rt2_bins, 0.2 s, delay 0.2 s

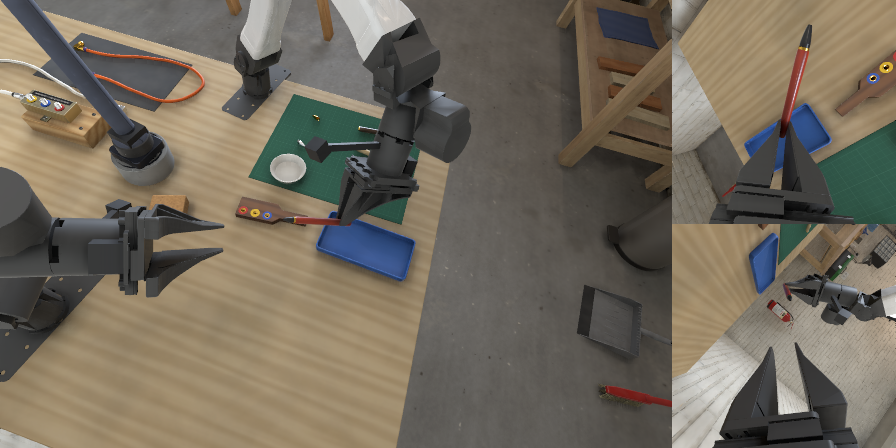R 295 -123 180, 76 58 -28, -32 72 62, 28. L 410 29 102, 4 -54 -84, -73 55 -40, 10. Camera 491 -244 585, -15 46 -87, 89 45 8

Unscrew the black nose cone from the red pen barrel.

0 132 137 123 104 117 140 160 128 126 128 127 130 130 238
